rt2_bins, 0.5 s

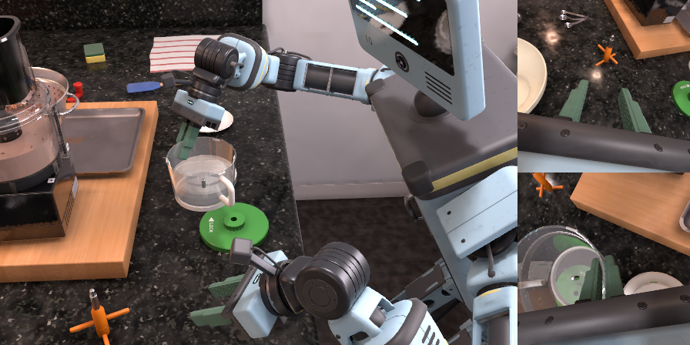R 599 -92 165, 39 41 -82, 64 -77 -9, 6. L 525 345 206, 73 -35 -59, -44 -90 -1, 44. Base. Camera 479 839 801, -4 -80 -60, -100 5 0

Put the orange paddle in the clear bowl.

0 131 67 126 127 129 121 255 197 90 100 140 158 149 154 128 128 128
